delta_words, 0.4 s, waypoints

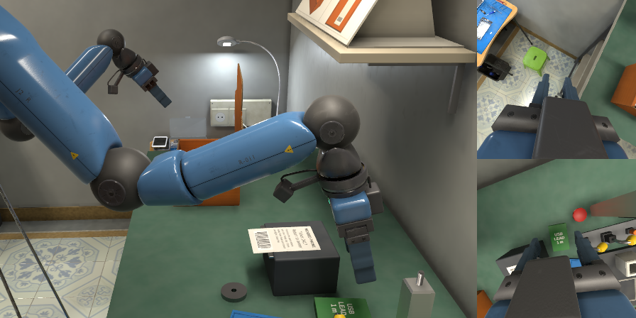R 188 431 629, 28 96 0, -3 0 -100, 70. L -215 422 1416, 57 78 26, 41 1 -91, 30. Base. Camera 542, 1 40 92, 100 -1 0

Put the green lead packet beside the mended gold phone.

R left 1 down 94 tipleft 2 close 4 L right 0 B500500500
